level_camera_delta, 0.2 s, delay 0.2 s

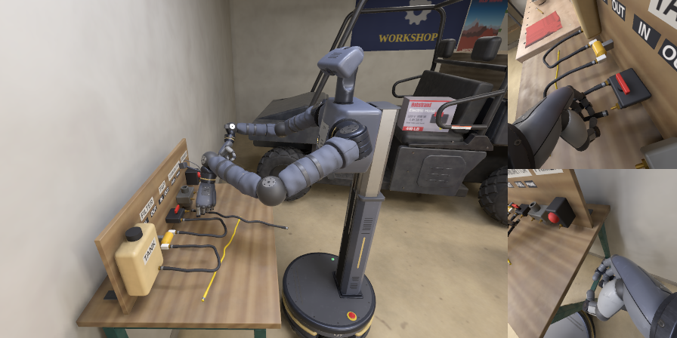R -150 580 1263, 45 64 -62, -88 42 -21, 10, tips 17 29 107, 17 65 108, 7 44 74, -10 40 66, -21 39 60. L -235 594 820, -24 94 24, -6 -26 96, 0, tips 18 -36 107, 19 -54 109, 7 -45 61, -10 -44 55, -23 -42 50. Base. Camera 655, -1 44 90, 100 2 0

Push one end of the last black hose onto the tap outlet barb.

R500500500500500500501t500500500i500501500m500500500r500500499l500500499 L495498499499493494500t501485491i502515490m500500500r500500500l500500500 B500500500
